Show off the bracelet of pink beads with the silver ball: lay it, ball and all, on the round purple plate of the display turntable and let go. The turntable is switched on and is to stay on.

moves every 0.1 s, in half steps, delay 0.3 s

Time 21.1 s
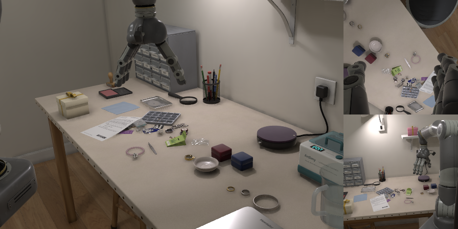C521 R481575529500600500403500524153t500408676i530590678m500590678r470590678e404491469

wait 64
Ri500507497r500507497
Ri500517491r500517491
Ri500523487r500523487
Ri500522486r500522486
Ri500515489r500515489
Ri500511492r500511492
hold
Ri500504497r500504497
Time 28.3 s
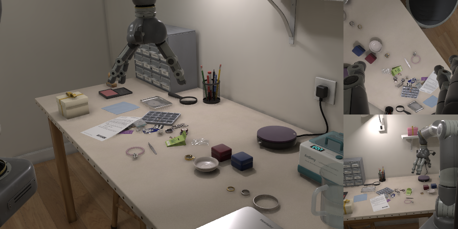C521 R481575529500600500403500524153t500407676i530613666m500590678r470613666e404491469

hold
Rt500502500m500499500
R498506505500502500500t500510500m500490500
R493514510500504500500t500512500m500488500
R486528520500510500500t500510499m500490499
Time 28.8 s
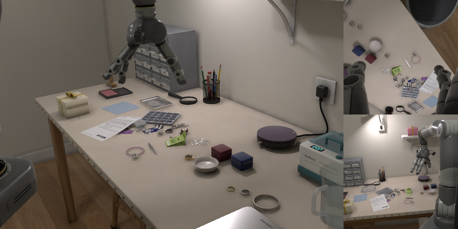C521 R481575529500600500403500524153t500408676i530625657m500590678r470625657e404491469

R481542533502518501500t500509499m500490499
R477556542502524501500t500507500m500489500
R473562545502528501500t500507500m500488500
R471562546502532501500t500507500m500488500
R471560546502532501500t500507500m500488500
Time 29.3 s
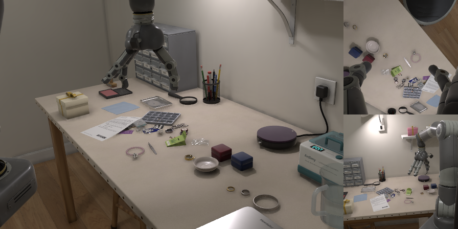C521 R478583535499600500406499535127t500423676i530625657m500573678r470625657e407492471

R474558543502532501500t500507500m500488500
R475556541502532501500t500508499m500488500
R476554539504532502500t500509499m500488496
R476552539504532500500t500510500m500488491
R476554539503532499500t500510500m500487484
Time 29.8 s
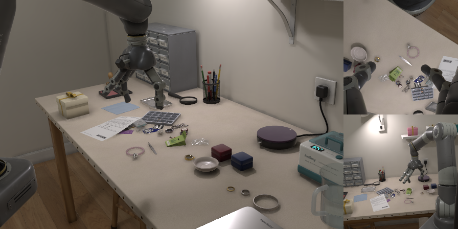C521 R470600547499600501421498562099t500432676i530625657m500554678r470625657e412495477

R475554541502532501500t500510500m500488486
R477558540502532501500t500509500m500489492
R479562537502532501500t500511493m500490497
R480570530504532502500t500512488m500494499
R484578526504532500500t500512485m500495500
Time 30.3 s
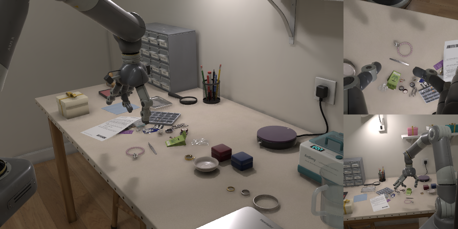C521 R464615559498600503445497583064t500446676i530625657m500533661r470625657e417500486

R490576517503528499500t500512488m500495500
R493570510502522501500t500509493
R497554503502516501500t500507497
R500536500503510499500t500505500
R501518498t500505500
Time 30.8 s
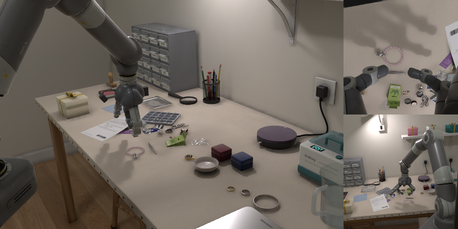C521 R459636566499600504472495596035t500466659i530625657m500523660r470625657e423506496

Rt500503500m500499499
R500500500t500506498i500498502m500492497r500498502
Rt500504500i500500499m500500501r500500499
Rt500504499i500499501m500495498r500499501
Rt500501501i500502498m500504501r500502498
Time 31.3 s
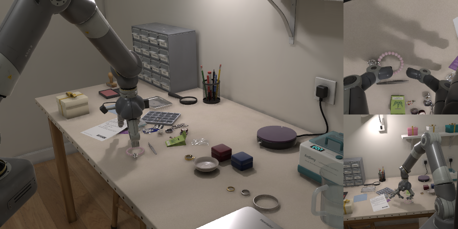C521 R459643566499600505478494597025t500473657i530625657m500521659r470625657e424508498

hold
Rm500504502
Rm500502501
hold
hold
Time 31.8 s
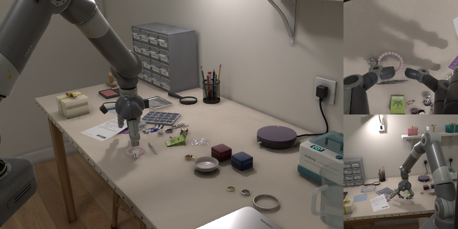C521 R459643566499600506478494597021t500476658i530623659m500520659r470623659e424508498

hold
R497502501
R497506501e507504499
R497510501
R497510501
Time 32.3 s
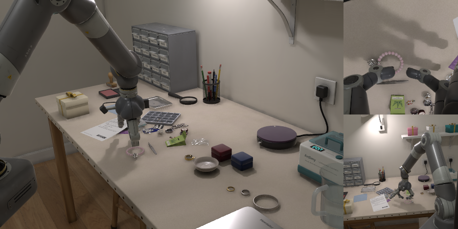C521 R459643566499600506478494597022t500476658i530623659m500521660r470623659e424508498

R495510502
R495510502
R497510503
R497508503
R497508501500502500500
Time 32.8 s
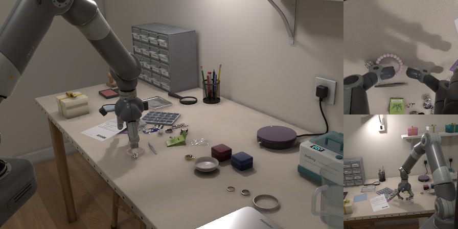C521 R458645567499600505478494597022t500476658i530623659m500521660r470623659e426509499

R498510499
R500512500
R500510500
R500510500
R500512500
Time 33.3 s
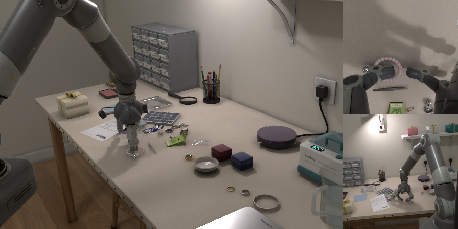C521 R457648567499600505479494598022t500476658i530623659m500521660r470623659e426511500

R500512500
R500500500
R500498500
Rt500499501
hold
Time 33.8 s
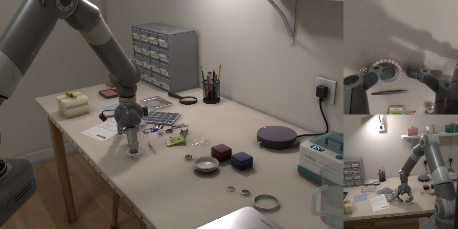C521 R458650567499600505479495598022t500477657i530623659m500521660r470623659e427511501

hold
hold
hold
Rt500505500i500502498m500495500r500502498
hold
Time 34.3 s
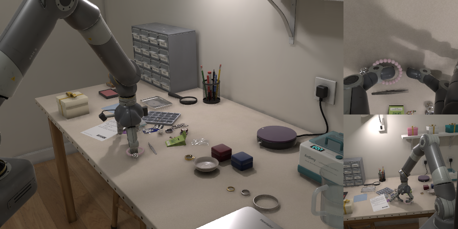C521 R458650567499600505479495598022t500476658i530623659m500521660r470623659e427511501

Rm500495500
Rt500504500m500495500
Rm500495500
Rt500503500m500495500
Rt500504500m500495500
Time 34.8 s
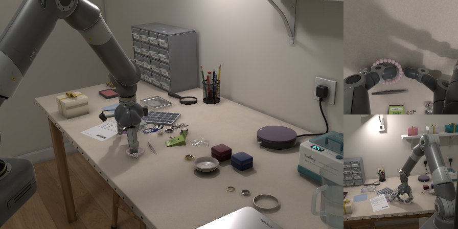C521 R458650567499600505479494598013t500481658i530622660m500516660r470622660e427511501

Rt500504500m500495500
Rt500504500m500496500
Rt500499500m500499500
Rt500501499i500502498m500497498r500502498
Rt500502498i500497502m500495497r500497502
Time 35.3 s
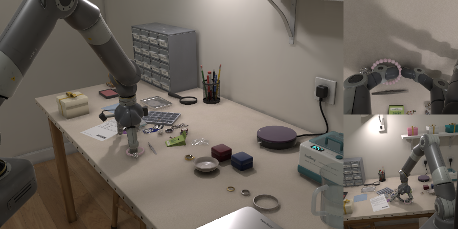C521 R458650567499600505479494598001t500485658i530622660m500509660r470622660e427511501

Ri500494505r500494505
Ri500494504r500494504
hold
hold
Ri500502498r500502498
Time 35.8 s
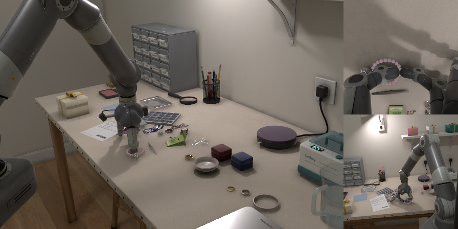C521 R458650567499600505479494598000t500485658i530615665m500509660r470615665e427511501

R498500499
R498496499
R501488498t500503499i500503498r500503498
R503470499
R502452501m500495498
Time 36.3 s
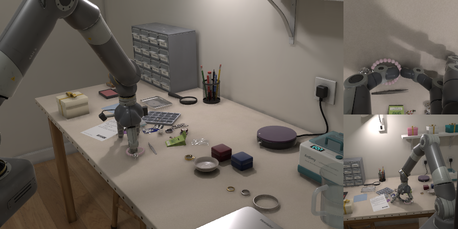C521 R457650567499600506479494598000t500485658i530608670m500509660r470608670e427511500

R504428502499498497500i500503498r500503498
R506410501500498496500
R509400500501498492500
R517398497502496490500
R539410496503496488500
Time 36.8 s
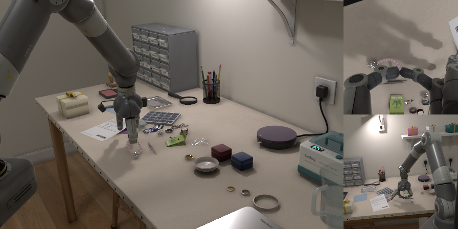C521 R458636567500600506478495597000t500485658i530610669m500508660r470610669e420504494

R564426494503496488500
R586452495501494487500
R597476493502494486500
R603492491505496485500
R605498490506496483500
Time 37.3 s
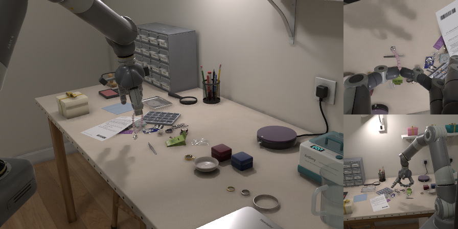C521 R467613566510599509474494596000t500485658i530611668m500508660r470611668e413498487

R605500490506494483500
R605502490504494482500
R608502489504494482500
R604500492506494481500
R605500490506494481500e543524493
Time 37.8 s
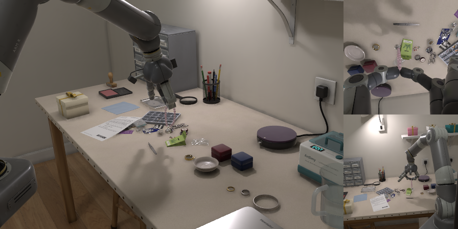C521 R496610564523597513468494595000t500485658i530611668m500508661r470611668e421502488

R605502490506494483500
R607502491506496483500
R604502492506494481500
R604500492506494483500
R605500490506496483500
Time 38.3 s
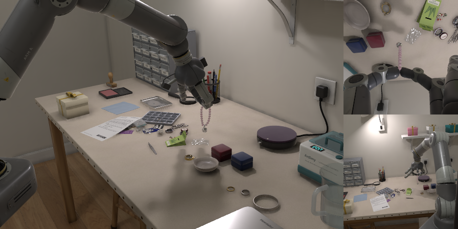C521 R529610561538591519462497592000t500485658i530611668m500508661r470611668e435511487

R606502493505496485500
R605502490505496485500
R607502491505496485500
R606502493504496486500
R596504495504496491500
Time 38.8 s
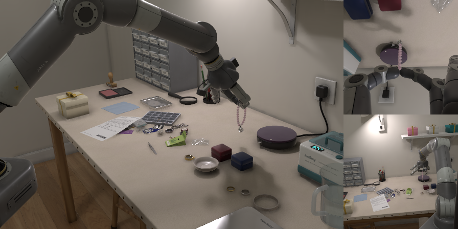C521 R558610559549584524457499590000t500485658i530611668m500508661r470611668e449524487

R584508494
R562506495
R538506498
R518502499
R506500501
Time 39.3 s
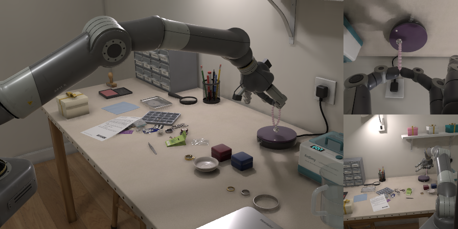C521 R584612556554580528455500589000t500485658i530611668m500508661r470611668e462546489

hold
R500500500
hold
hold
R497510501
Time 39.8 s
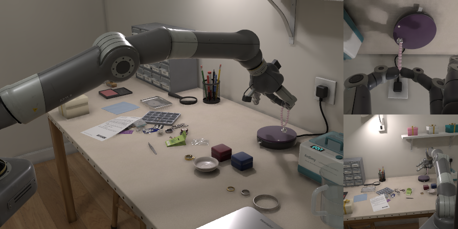C521 R588612556554579528455500589000t500485658i530611668m500508661r470611668e463550490

R497522503
R494534508i500499500m500494496
R490538517
R486538527
R483534532497500501500i500495503
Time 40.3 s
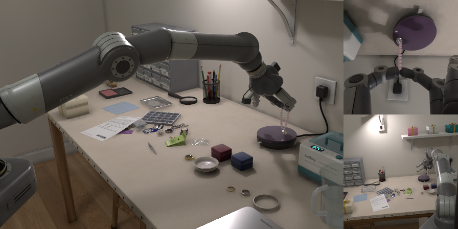C521 R587616557554579528455500589000t500485658i530611668m500508661r470611668e463550490

R481534533i500493504
R483536532499500502500
R485538528499500502500
R488540527498500504500i500496502
R488540527
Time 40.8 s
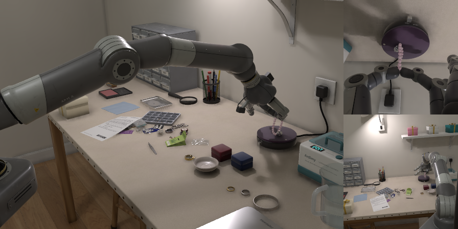C521 R583626564554580527455500589000t500485658i530605672m500508660r470611668e463554496

R487542523499500502500
R491534516
R492524512
R498512505
R499504502
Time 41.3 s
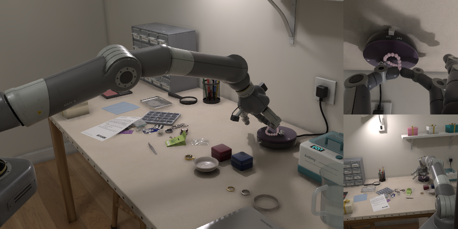C521 R580637571552582526455500589000t500485658i530600674m500508660r470611668e463561501

hold
hold
hold
Rm500496498
R500498500t500501500m500499500
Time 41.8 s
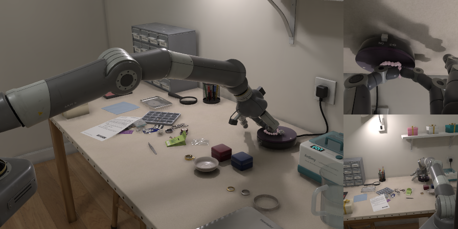C521 R579639572552581526455500589000t500485658i530600674m500508660r470611668e462562502

Rt500499500m500501500
R500494500t500497500m500502500
R498484499t500496500m500504500
R495470496t500492500i500507496m500510500r500504497
R490448493t500492500i500515491m500511500r500507494
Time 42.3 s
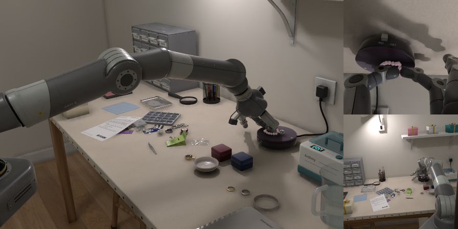C521 R579639572552582526455500589001t500485658i530600674m500509661r470611668e462562502

R486426492t500495500i500516490r500506495
R478414486i500515489r500505496
R469412482499500502500i500510492r500506495
R463418479i500507494
R463428479r500511490
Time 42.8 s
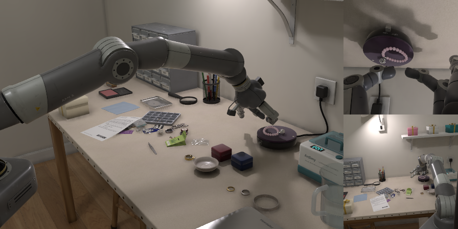C521 R577626571552581526455500589021t500477658i530615665m500520661r470613667e459548498

R473450481i500502498r500511490
R483470488r500510491
R493488497r500509492
Rr500505496
Rr500505496
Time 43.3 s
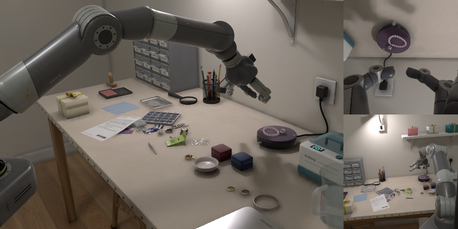C521 R569607566552581526455500589022t500476658i530624658m500521661r470618663e453532493

R500500500r500501499
hold
hold
hold
Rr500502498
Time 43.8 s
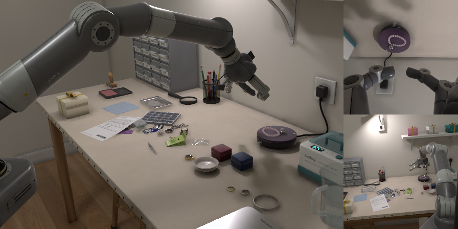C521 R568606565551582526455500589022t500476658i530624657m500521661r470624658e452531492

hold
hold
hold
hold
hold
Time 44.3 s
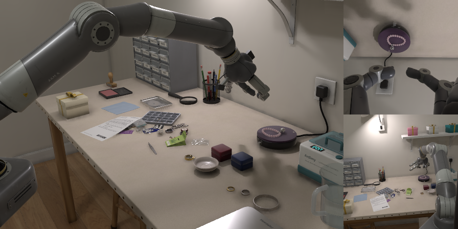C521 R568606565551582526455500589022t500476658i530624657m500521661r470623659e452531492

hold
hold
hold
hold
hold
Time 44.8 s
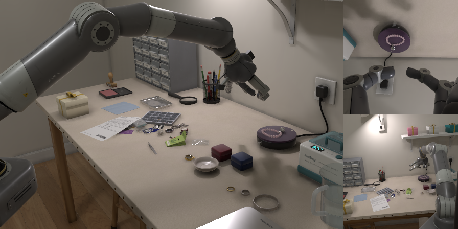C521 R568606565551582526455500589022t500476658i530624657m500521661r470623659e452531492

hold
hold
hold
hold
hold
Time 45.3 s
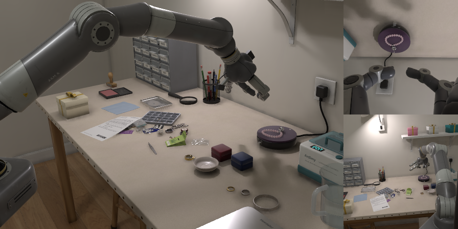C521 R568606565551582526455500589022t500476658i530624657m500521661r470623659e452531492

hold
hold
hold
hold
hold
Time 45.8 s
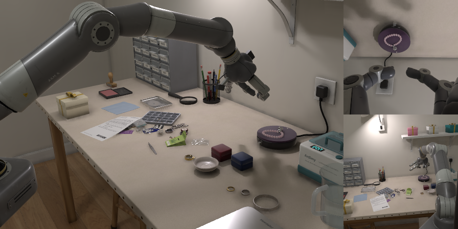C521 R568606565551582526455500589022t500476658i530624657m500521661r470623659e452531492

hold
hold
hold
hold
hold
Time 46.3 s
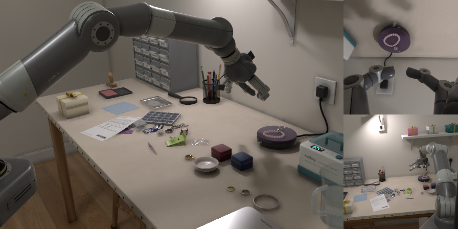C521 R568606565551582526455500589022t500476658i530624657m500521661r470623659e452531492

hold
hold
hold
hold
hold
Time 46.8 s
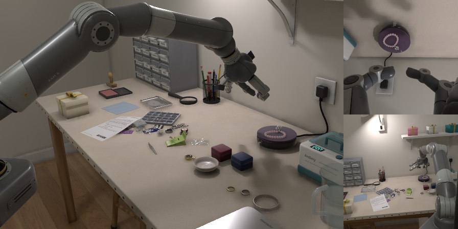C521 R568606565551582526455500589022t500476658i530624657m500521661r470623659e452531492

hold
hold
hold
hold
hold
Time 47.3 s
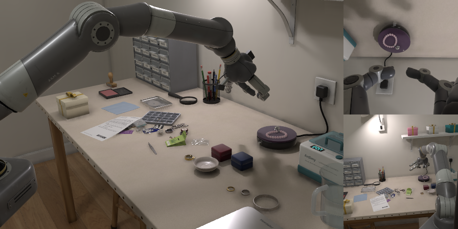C521 R568606565551582526455500589022t500476658i530624657m500521661r470623659e452531492

hold
hold
hold
hold
hold
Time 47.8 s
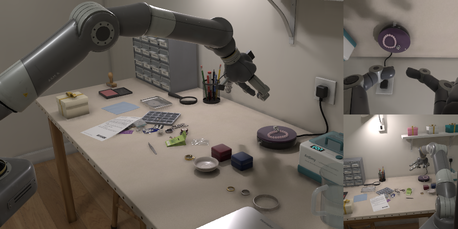C521 R568606565551582526455500589022t500476658i530624657m500521661r470623659e452531492

hold
hold
hold
hold
hold
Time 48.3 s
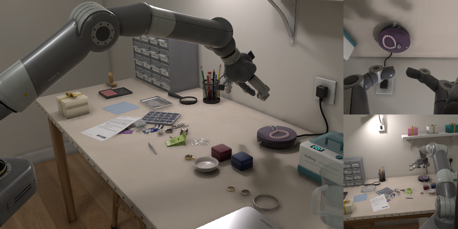C521 R568606565551582526455500589022t500476658i530624657m500521661r470623659e452531492

hold
hold
hold
hold
hold
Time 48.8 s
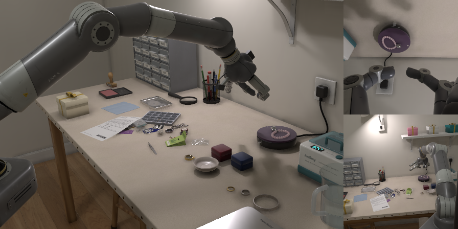C521 R568606565551582526455500589022t500476658i530624657m500521661r470623659e452531492

hold
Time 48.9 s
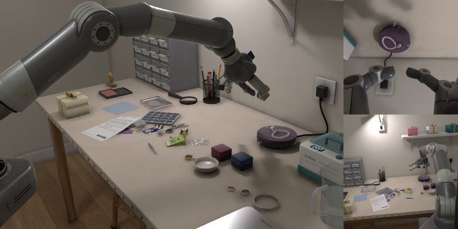C521 R568606565551582526455500589022t500476658i530624657m500521661r470623659e452531492

hold
hold
hold
hold
hold
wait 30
done
